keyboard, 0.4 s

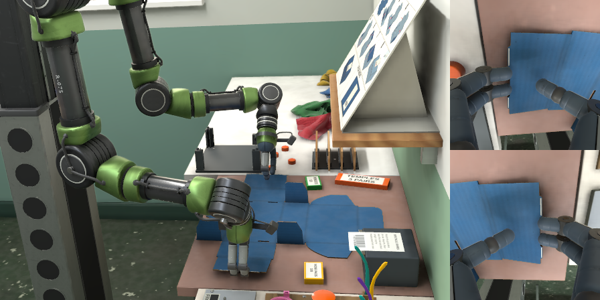R -9 757 1122, 2 99 10, -19 10 -98, 28, tips 0 -21 129, 12 23 132, -12 24 132. L 78 758 1576, -2 99 -10, -19 -10 -98, 28, tips 0 22 130, 12 -24 132, -12 -24 132. Base. Camera 776, -3 39 92, 100 7 0

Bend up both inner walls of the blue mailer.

R> d4 r25 w18 i4 l1 x15 index 0 -2 -2 middle 0 -3 -2 L> a4 r25 s18 k3 j1 x15 index 0 3 -1 middle 0 3 -1
